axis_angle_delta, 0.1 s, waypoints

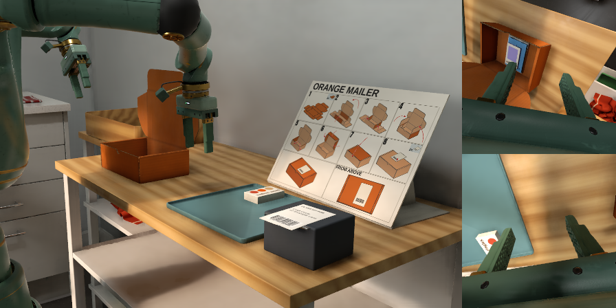R 509 -191 122, 6 0 -100, -3 100 0, 70. L 405 290 226, 2 -51 -86, -5 86 -51, 60. Base. Camera -161 -1230 375, 58 79 -22, 80 -59 0

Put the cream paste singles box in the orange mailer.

right position: 5.6 -11.1 -1.2; rotation: -0.11 0.99 0.06 3.0; gripper: 6.7
left position: 0.1 0.0 0.0; rotation: 0.92 -0.06 -0.39 0.4
base: 0.0 0.0 0.0
